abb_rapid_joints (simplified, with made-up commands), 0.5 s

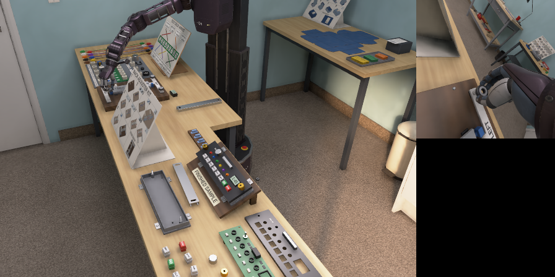R joints 66 37 -81 62 58 -42 30, 648 -220 864, 0 2 -100, 100 9 0, 22, tips 13 23 105, 21 57 106, 4 57 106, -9 35 48, -18 32 46. Torso joints 704. Base. Camera 1732 1240 1707, -66 -50 -55, -60 80 0
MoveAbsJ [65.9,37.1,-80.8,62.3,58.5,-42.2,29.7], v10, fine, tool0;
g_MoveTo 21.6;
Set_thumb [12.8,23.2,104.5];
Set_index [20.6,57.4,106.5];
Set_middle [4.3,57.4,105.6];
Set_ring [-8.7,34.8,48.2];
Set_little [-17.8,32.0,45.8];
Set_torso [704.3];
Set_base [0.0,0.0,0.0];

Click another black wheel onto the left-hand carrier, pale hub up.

MoveAbsJ [64.7,30.5,-80.2,50.6,55.6,-40.0,31.9], v100, fine, tool0;
g_MoveTo 6.5;
Set_thumb [14.6,46.4,96.5];
Set_index [19.1,47.7,104.2];
Set_middle [4.4,46.4,101.4];
Set_ring [-8.9,35.0,47.8];
Set_little [-17.3,32.0,46.2];
Set_base [-0.2,0.1,0.0];
